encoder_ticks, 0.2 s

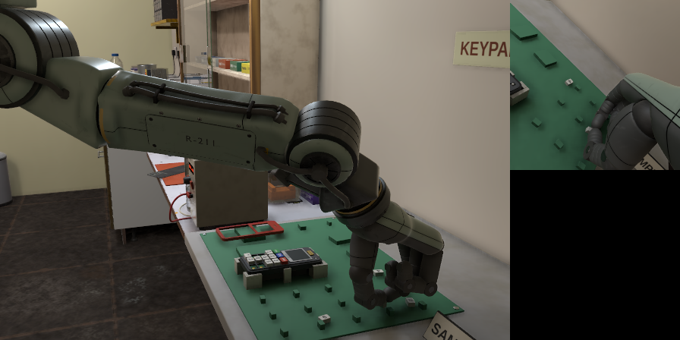R joints 14 10 72 28 -55 -50, 609 -38 8, 0 0 -100, 91 42 0, 0, tips 22 44 129, 25 65 131, 8 52 83, -13 49 73. Torso joints 826. Base. Camera 397 -592 342, 7 96 -26, 100 -8 -1
2209,2159,2868,2363,1426,1483,0,22,44,129,25,65,131,8,52,83,-13,49,73,826,0,0,2048

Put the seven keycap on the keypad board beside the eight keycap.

2209,2157,2880,2360,1417,1489,0,22,46,128,25,63,130,8,52,80,-13,50,71,826,0,0,2048
